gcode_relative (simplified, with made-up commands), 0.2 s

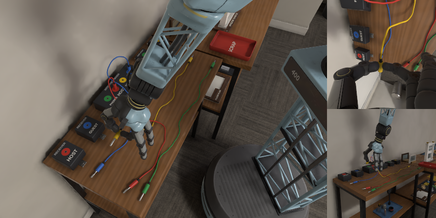R 700 -97 158, 40 -6 -92, -76 55 -36, 6, tips 0 -18 158, 30 109 169, 0 12 161, -30 109 169. Base. Camera 641 334 856, -12 -58 -81, -98 21 0

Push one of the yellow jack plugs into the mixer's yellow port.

G91 G1 X-4.9 Y-20.4 Z12.9 A-4.9 B-3.4 C0.5 S0.0
M100 (thumb) 0.0 1.1 -0.9
M100 (middle) 0.0 -1.0 -0.8
